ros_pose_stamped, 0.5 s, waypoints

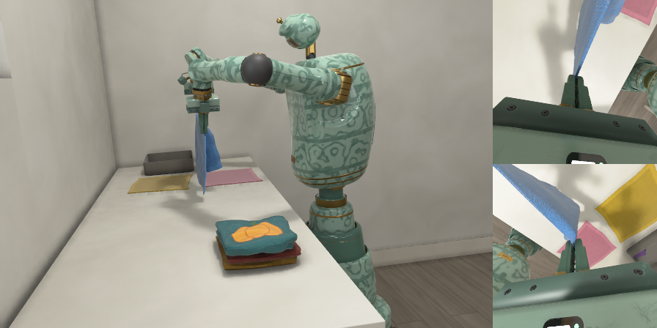R 494 -112 1132, 0 -2 -100, 83 -56 1, 4. L 496 77 1085, 4 -23 -97, -99 -13 -1, 3. Base. Camera 548 1587 1282, -13 -97 -22, -99 14 -6
right_pose: {position: {x: 0.4935, y: -0.1121, z: 1.1315}, orientation: {x: 0.883, y: 0.469, z: -0.007, w: 0.010}}
right_gripper: {position: 0.0039}
left_pose: {position: {x: 0.4957, y: 0.0773, z: 1.0854}, orientation: {x: 0.747, y: -0.655, z: 0.093, w: 0.072}}
left_gripper: {position: 0.0029}
base: {forward: 0.0000, left: 0.0000, turn_left: 0.000}

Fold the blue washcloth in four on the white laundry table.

right_pose: {position: {x: 0.4879, y: -0.1096, z: 1.1127}, orientation: {x: 0.797, y: 0.604, z: -0.008, w: 0.008}}
right_gripper: {position: 0.0000}
left_pose: {position: {x: 0.4870, y: 0.0919, z: 1.0915}, orientation: {x: 0.726, y: -0.686, z: 0.044, w: 0.031}}
left_gripper: {position: 0.0054}
base: {forward: -0.0001, left: 0.0001, turn_left: 0.000}
